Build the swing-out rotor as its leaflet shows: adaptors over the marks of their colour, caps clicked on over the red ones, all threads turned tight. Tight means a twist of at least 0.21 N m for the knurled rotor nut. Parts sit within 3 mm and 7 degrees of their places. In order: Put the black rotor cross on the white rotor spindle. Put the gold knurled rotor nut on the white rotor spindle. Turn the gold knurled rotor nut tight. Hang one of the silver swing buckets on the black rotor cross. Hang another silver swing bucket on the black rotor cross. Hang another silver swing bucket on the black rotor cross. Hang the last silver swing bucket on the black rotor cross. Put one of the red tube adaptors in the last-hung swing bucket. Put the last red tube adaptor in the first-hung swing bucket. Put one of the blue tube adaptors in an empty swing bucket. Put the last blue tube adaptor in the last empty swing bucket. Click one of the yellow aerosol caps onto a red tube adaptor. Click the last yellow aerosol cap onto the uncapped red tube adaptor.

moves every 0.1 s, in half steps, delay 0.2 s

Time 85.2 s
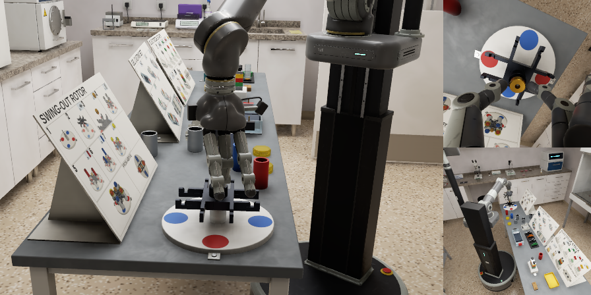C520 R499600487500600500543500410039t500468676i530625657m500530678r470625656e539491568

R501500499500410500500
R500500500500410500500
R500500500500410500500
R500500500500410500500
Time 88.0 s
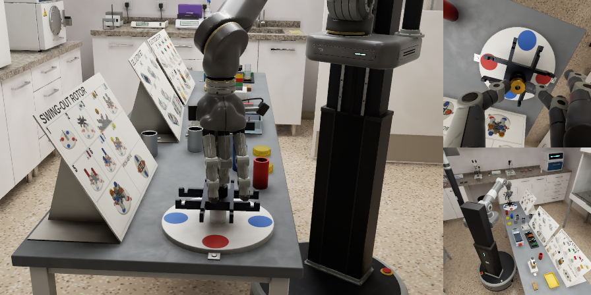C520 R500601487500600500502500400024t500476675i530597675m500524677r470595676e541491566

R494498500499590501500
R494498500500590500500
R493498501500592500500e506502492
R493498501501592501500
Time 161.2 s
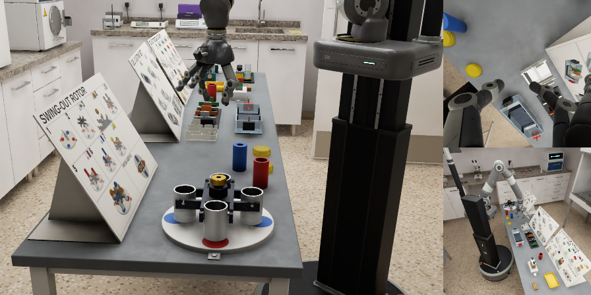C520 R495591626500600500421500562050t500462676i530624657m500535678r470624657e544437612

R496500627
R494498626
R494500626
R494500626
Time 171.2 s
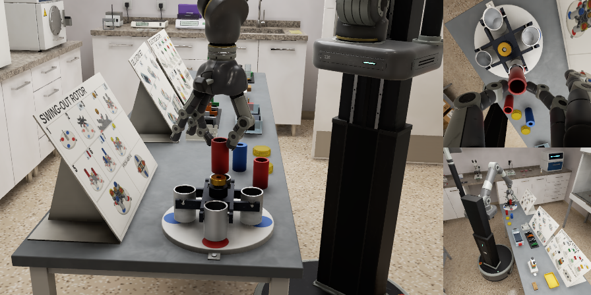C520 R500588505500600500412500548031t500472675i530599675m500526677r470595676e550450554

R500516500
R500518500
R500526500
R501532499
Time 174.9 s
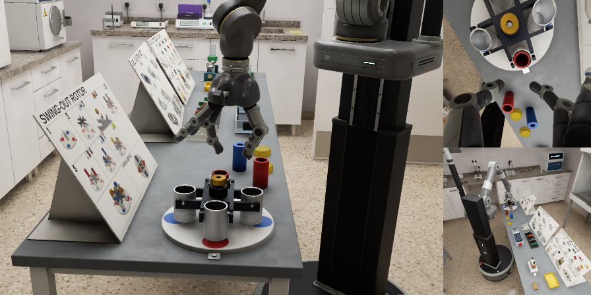C520 R511595518500600500409500541049t500463675i530624658m500535678r470624657e553445559

R554502570501490499500e513474534
R541506552501492499500i500502498e509484522
R526510533e503494509
R514508517501498499500e497500503
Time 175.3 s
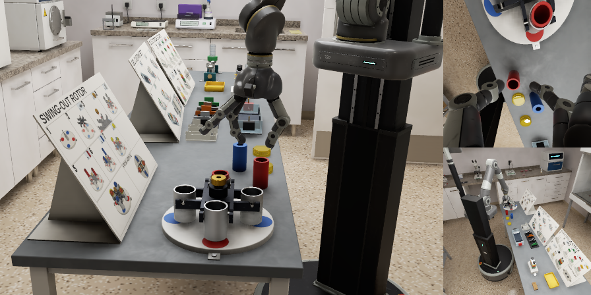C520 R524596535499600500406500534049t500463675i530625657m500535678r470624657e557438567

hold
hold
hold
hold
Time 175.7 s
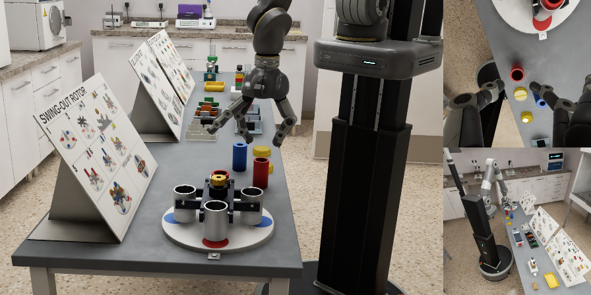C520 R526597538500600500405500532049t500463675i530625656m500535678r470624657e557438567

R500506500
R500512500
R500518500
R500526500
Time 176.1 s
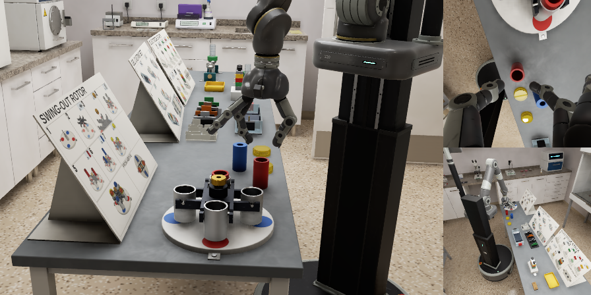C520 R526598538500600500405500532049t500463675i530625656m500535678r470624657e556439566

R499536501
R499540501
R500538500
R500530500t500503500m500496500
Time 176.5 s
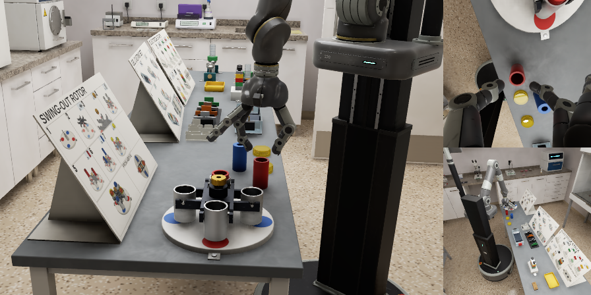C520 R526604538500600500405500532049t500463675i530625656m500535678r470624657e551444562

R500520500t500504500m500495500
R500512500m500495500
R500506500t500504500m500495500
Rt500504500m500495500
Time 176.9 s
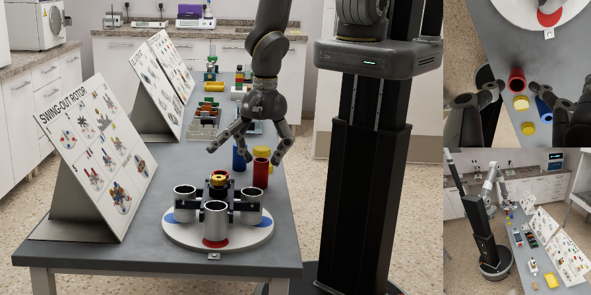C520 R526610538500600500405500532043t500465675i530625656m500532678r470624657e548448559

Rt500504500m500495500
Rt500500501m500499500
Rt500510497i500496503m500483494r500497503
Rt500522492i500493506m500466485r500493506
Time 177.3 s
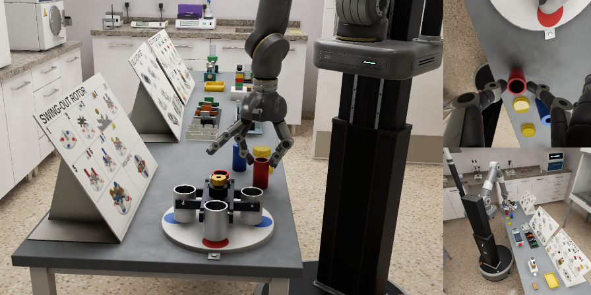C520 R526611538500600500405500532036t500468676i530625656m500528678r470624657e548448559

R500498500t500532487i500493506m500455476r500493506
R500492500i500492506m500456477r500492506
R499482499t500531487i500492506m500455477r500492506
R496464490500498500500i500492506r500492506
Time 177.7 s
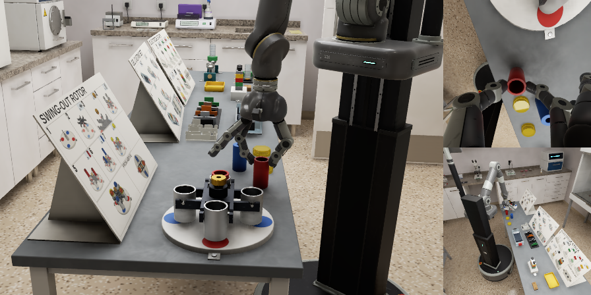C520 R526610538500600500405500532031t500471675i530617663m500525677r470617663e549447559

R491446478500494500500i500492505r500492505
R484430460500490500500i500492505r500492505
R478418444500488500500i500492505r500492505
R469412425500484500500i500492505r500492505
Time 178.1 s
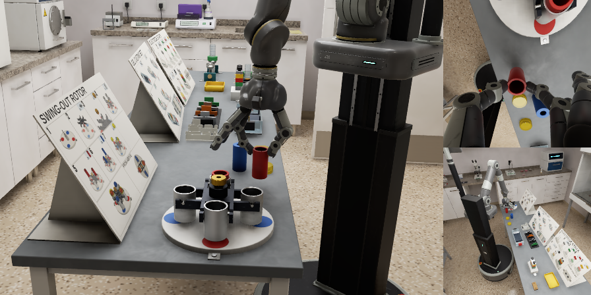C520 R524599533500600500404500528031t500471675i530607670m500525677r470607670e555441564

R465414412501482499500
R462426407501480499500
R462440404500480500500
R462460404500480500500
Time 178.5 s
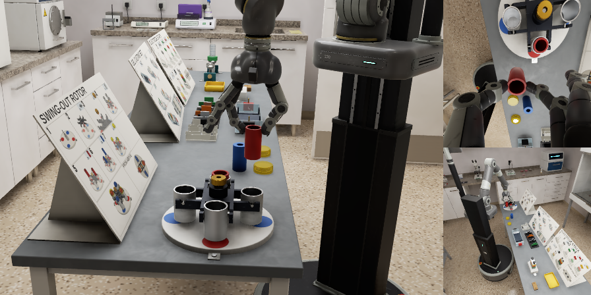C520 R517580515500600500401500515031t500471675i530599675m500525677r470599675e560438565

R461476405500480500500e472536464
R461496405500480500500e463546458
R461510405500480500500
R462526407499480501500
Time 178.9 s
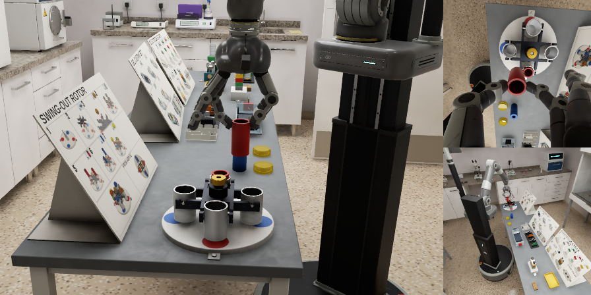C520 R508574494500600501400500500031t500471675i530599675m500525677r470599675e554445557

R466538411499480501500
R470544424499482501500
R474544440499486501500
R483532458497492500500
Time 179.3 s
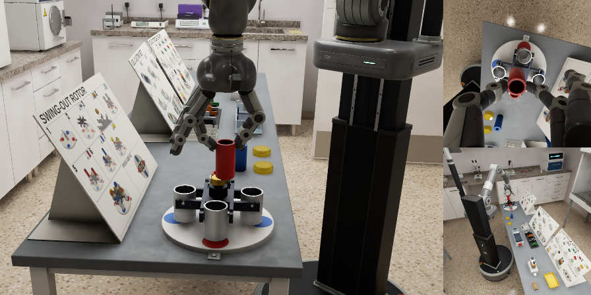C520 R501582475500600501401500485031t500471675i530599675m500525677r470599675e547461544

R491518476499496501500
R496508490497498503500
hold
hold
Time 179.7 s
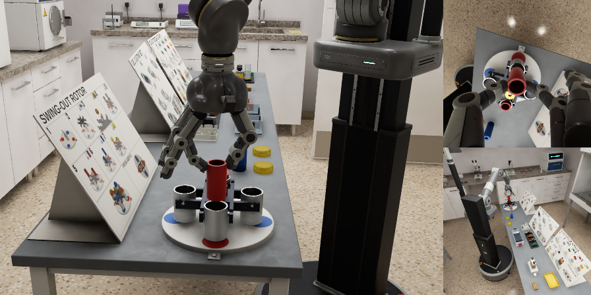C520 R498587468500600501402500480031t500471675i530599675m500525677r470599675e545468540

hold
R500502500
R499504499
R499512499
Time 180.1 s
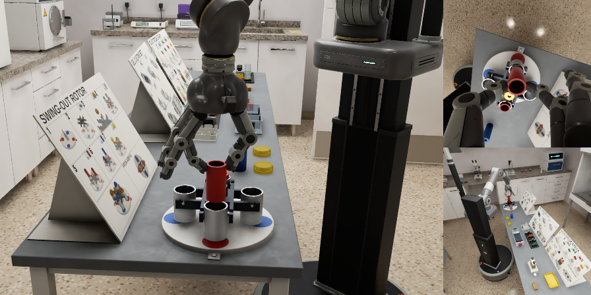C520 R498587468500600500402500480031t500471675i530599675m500525677r470599675e545468540

R500518500
R500518500
R500514500
R500518500
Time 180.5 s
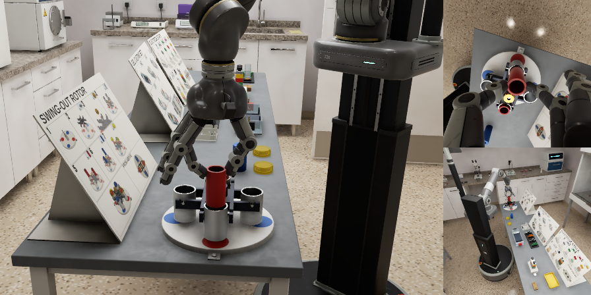C520 R498590468500600500402500480031t500471675i530599675m500525677r470599675e544470539

R500526500
R500534500
R501536501
R501536501
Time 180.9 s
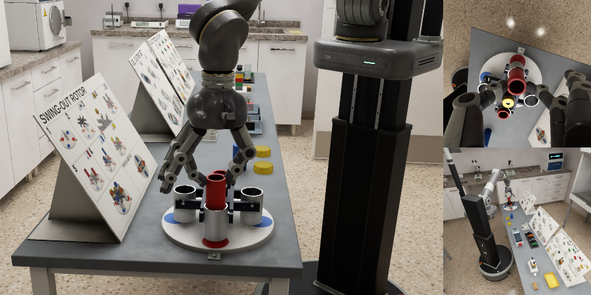C520 R498596468500600500402500480031t500471675i530599675m500525677r470599675e543473538

R503536500
R501528499
R501520501
R500510503
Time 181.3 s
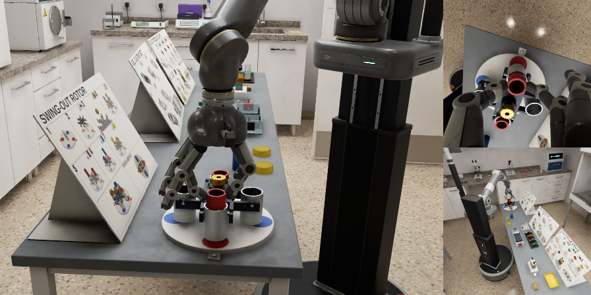C520 R498604468500600500402500480031t500471675i530599675m500525677r470599675e542477536

hold
hold
R500502500t500523492m500465485
Rt500508498m500487497
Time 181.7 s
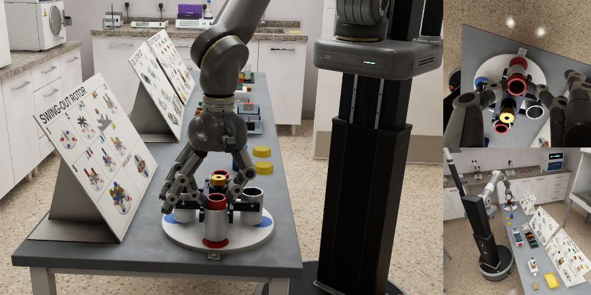C520 R498605468499600500402499480031t500471675i530599675m500525677r470599675e542477536

Rt500499500m500501500
Rt500498500m500501500
Rt500497500m500502500
Rt500497500
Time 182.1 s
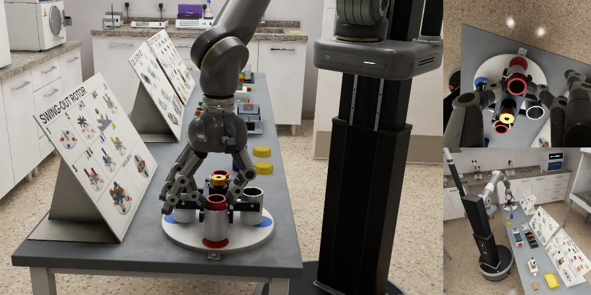C520 R498605468499600500402499480036t500469675i530599675m500528678r470599675e542478536

Rm500501499
Rt500499500i500506497m500503500r500506497
Ri500514491r500514491
Rt500499500i500514491m500503500r500513491
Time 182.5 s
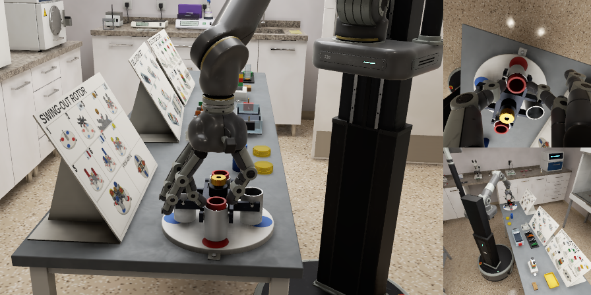C520 R498605468500600500402500480040t500466675i530600674m500530678r470600675e542478536

Ri500513491m500502500r500512491
Rt500499501i500513490r500514490
Ri500510492
Rr500507494
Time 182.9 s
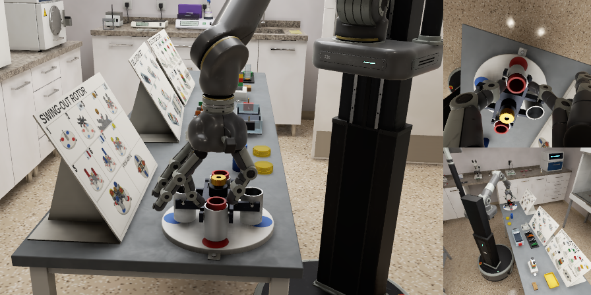C520 R498605468499600500402499480043t500466675i530618663m500532678r470617663e542478536

Ri500503497r500503497
hold
R500494500
R500486500
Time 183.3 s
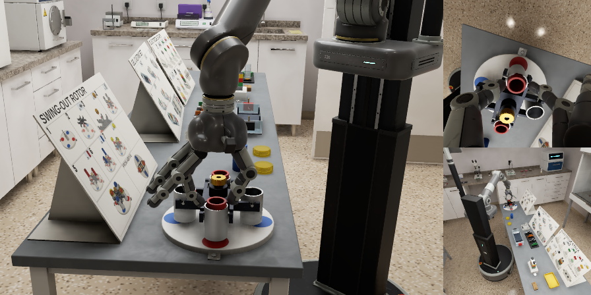C520 R498605468499600500402499480044t500465676i530624658m500532678r470624657e542478536

R497470506t500497500m500503500
R492452512
R483432529500498500500
R474414551
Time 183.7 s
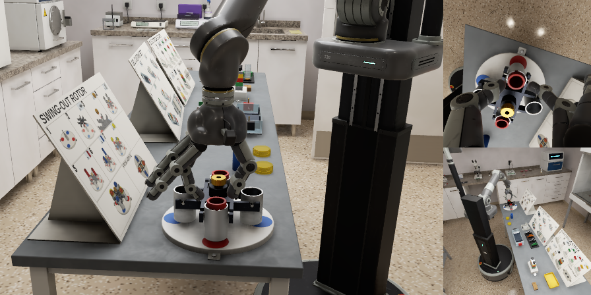C520 R498599469499600500402499480047t500464676i530624657m500534678r470624657e542473538

R461404572501498499500
R450404593501496499500
R443404606501496499500e494436582
R441402610501496499500e497442582
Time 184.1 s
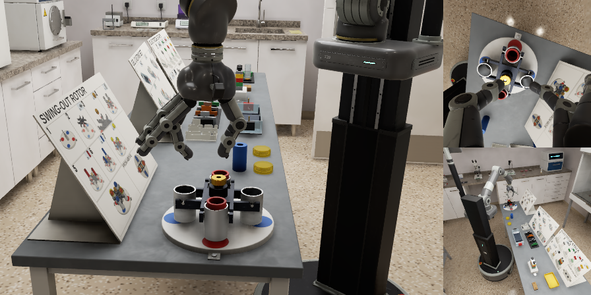C520 R490579484499600499402499478049t500463676i530624657m500535678r470624657e543458551

R440406611501496499500e502450575
R441418610e502458567
R441434610503496497500
R440454608
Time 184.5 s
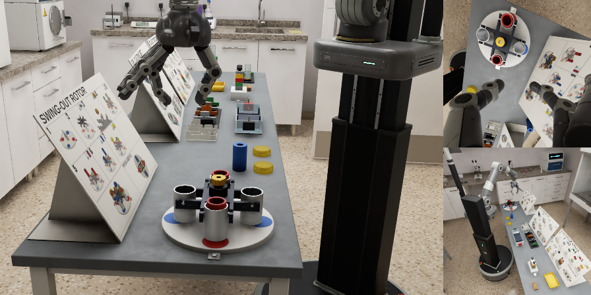C520 R475557512499600499403499475050t500462676i530624657m500535678r470624657e544446568

R438474610501496499500
R440488608
R441496610501496499500
R441500610
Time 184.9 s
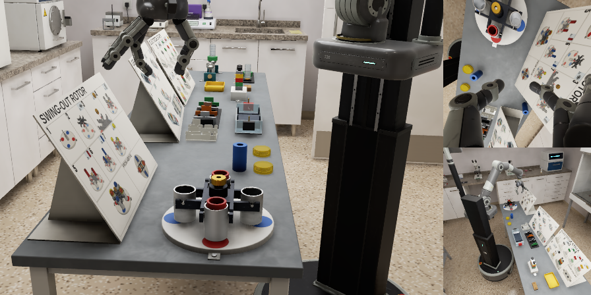C520 R464551533500600500404500472050t500462676i530624657m500535678r470624657e542443579

R441502610501496501500
R440500608501496501500
R441502607500496500500
R440506608500496500500
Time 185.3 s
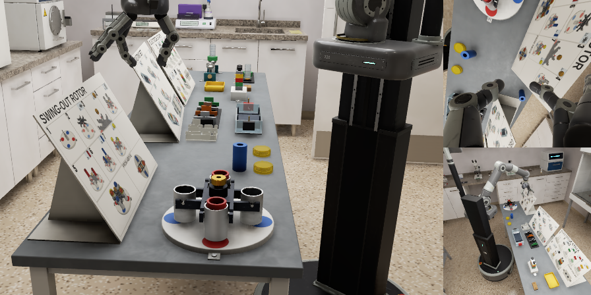C520 R450551557500600500405500469050t500462676i530624657m500535678r470624657e536444588

R441518610500496500500
R442530608
R444546604501498501500
R447560599501496501500e453550546
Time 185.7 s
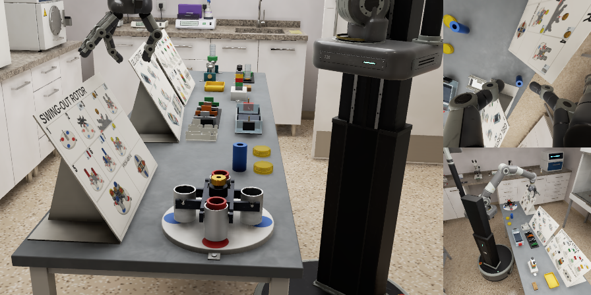C520 R437555581500600500406500466050t500462676i530624657m500535678r470624657e528451597

R455570583e455552542
R465574565500498503500
R477574540500498503500
R489574518
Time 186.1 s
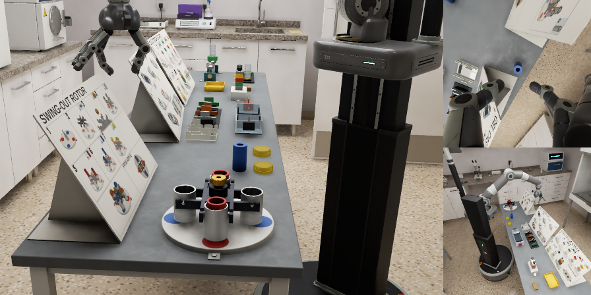C520 R427570600500600500407500464050t500462676i530624657m500535678r470624657e518462605

R497574506
R500574500
R501568499
R501556499
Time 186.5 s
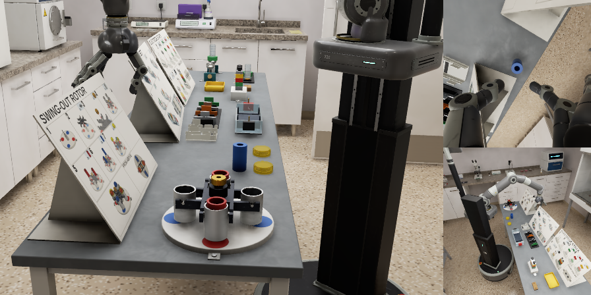C520 R426586603500600500407500464050t500462676i530624657m500535678r470624657e513470607

R501542499
R501526499
R500514500
hold
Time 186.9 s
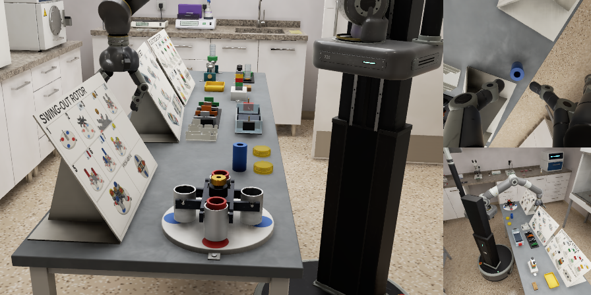C520 R426596602500600500407500464050t500462676i530624657m500535678r470624657e510475607

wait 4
R501500499
hold
hold
hold
R500504500
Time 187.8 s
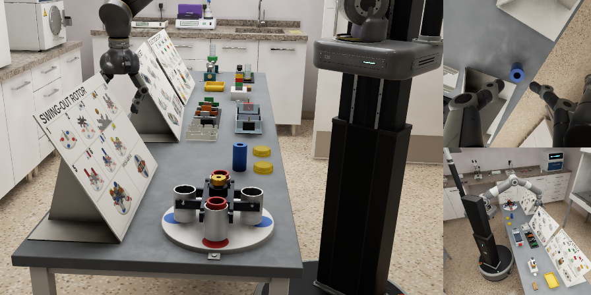C520 R426597602499600500407499464050t500462676i530624657m500535678r470624657e510475607

R500508500
R500518500
R500528500
R500536500
R500540500
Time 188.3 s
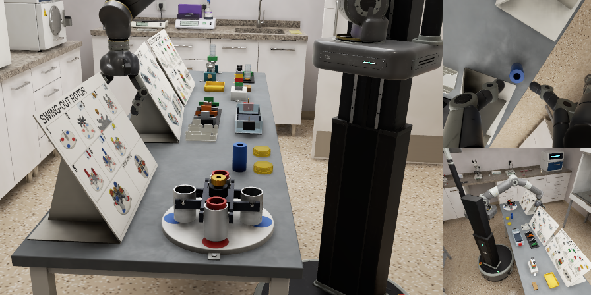C520 R426600602500600500407500464050t500462676i530624657m500535678r470624657e509478607

R500538500
R500530500t500505500m500496500
R500520500m500495500
R501512501t500506500
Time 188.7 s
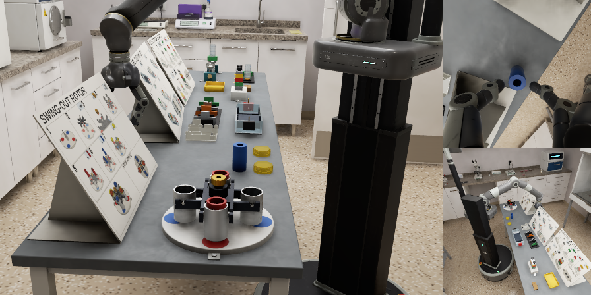C520 R426608602500600500407500464049t500463676i530624657m500535678r470624657e507483606

R500504500t500506500m500495500
Rt500505500m500496500
Rt500505500m500496500
Rt500506498i500499501m500492498r500500501
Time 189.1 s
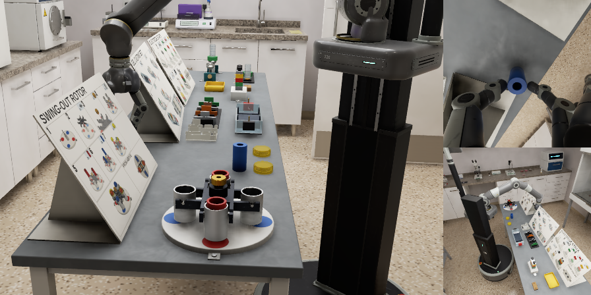C520 R426611602500600500407500464037t500469676i530624657m500529678r470624657e506484606

Rt500517494i500494505m500474491r500496504
Rt500528488i500493506m500458480r500493506
Rt500531486i500492506m500454476r500493506
R500490500t500531486i500492506m500453475r500492506
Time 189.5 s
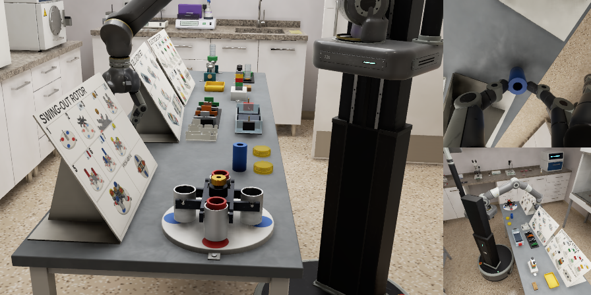C520 R426611602499600500407499464032t500472676i530621660m500527678r470622659e506484606

R500480500i500492506m500453476r500492506
R500460500t500530487i500492505r500492506
R503442500i500492505r500492505
R503424497i500492505r500492505
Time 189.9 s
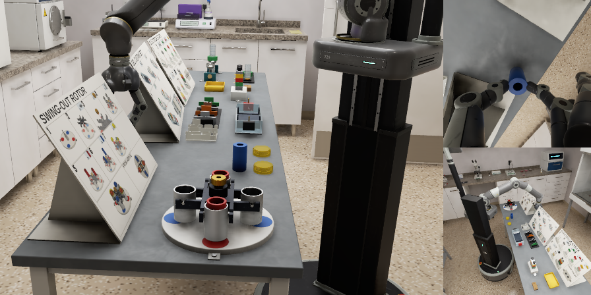C520 R426608602499600500407499464031t500473675i530612667m500527678r470613667e508481606

R503412492501504499500i500492505r500493504
R511406476500510497500i500492504r500493504
R520404457499518499500
R532404435500528500500i500495502r500496502
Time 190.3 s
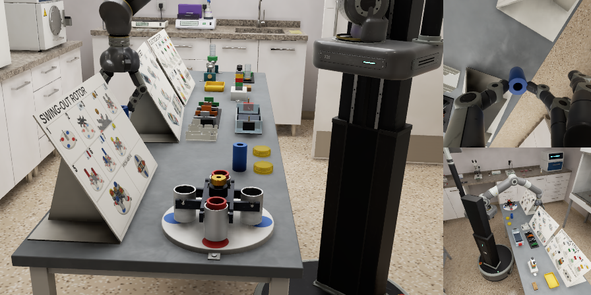C520 R427590601499600500406499466031t500473675i530602673m500527678r470604672e513469605

R541404418501536499500
R546404403500540497500
R549406397500544497500i500498501r500498501e553446454
R549418397500544497500
